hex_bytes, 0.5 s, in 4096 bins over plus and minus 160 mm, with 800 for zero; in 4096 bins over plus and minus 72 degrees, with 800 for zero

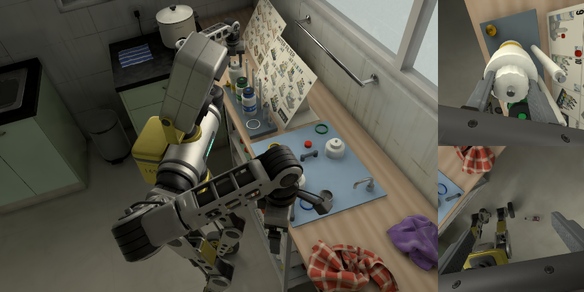R 55 679 369, 0 100 0, -26 0 -96, 110. L -34 958 1419, 0 100 0, 99 0 -16, 45. Base. Camera 1158, -9 74 67, 99 12 0

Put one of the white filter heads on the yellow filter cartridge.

8008008008008008000008047F88057FE801E89A21800800800
